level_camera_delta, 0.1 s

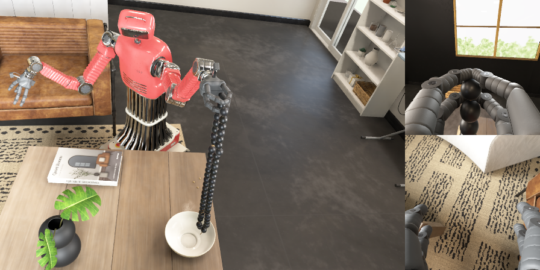R -921 1263 1601, -49 81 -32, -55 0 84, 126, tips 18 -74 147, 18 74 147, -18 74 147, -18 -74 147. L 165 634 888, 26 2 -97, -97 0 -26, 0, tips 19 4 144, 18 -5 145, -18 -7 144, -18 2 145. Camera 1488, 10 65 75, 99 -16 0

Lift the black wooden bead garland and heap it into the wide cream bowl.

R500500500t500500500i500500500m500500500r500500500 L501547497506500502500t500475482i500537472m500537474r500463471
